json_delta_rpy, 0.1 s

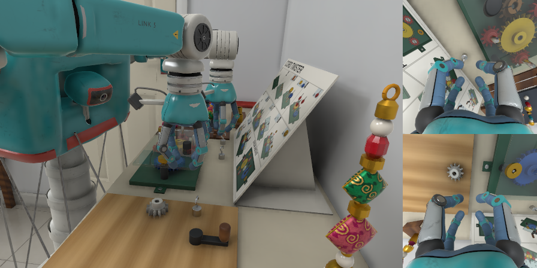R 450 -183 102, 0 1 -100, 55 84 1, 36, tips 0 -25 123, 24 0 123, 0 25 123, -24 0 123. L 464 60 87, 0 1 -100, -92 -40 -1, 35, tips 0 24 123, 24 0 123, 0 -24 123, -24 0 123. Base. Camera 595 -604 314, -24 91 -34, 96 27 3

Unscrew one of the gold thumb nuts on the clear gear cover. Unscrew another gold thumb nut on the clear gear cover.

{"right": {"position": {"x": -6.8, "y": 6.5, "z": 1.7}, "rotation": {"roll": 0.0, "pitch": 0.1, "yaw": -12.4}}, "left": {"position": {"x": -10.1, "y": 3.7, "z": 3.8}, "rotation": {"roll": 0.1, "pitch": 0.0, "yaw": -12.1}, "grip": 0.28}}
